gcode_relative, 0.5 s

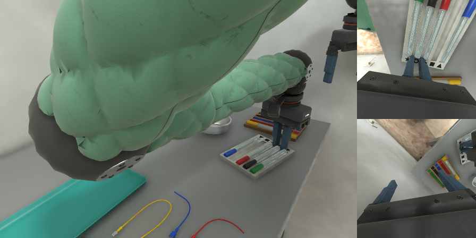R 613 -183 179, 0 0 -100, 0 100 0, 110. L 592 24 23, 0 0 -100, 96 29 0, 13. Camera 132 458 405, 85 -27 -45, -33 -94 -6

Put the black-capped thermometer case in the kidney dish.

T1 G91 G1 X0.0 Y-0.1 Z0.0
T2 G91 G1 X1.1 Y-4.3 Z7.1 A-0.9 B-0.3 C0.0 S8.6
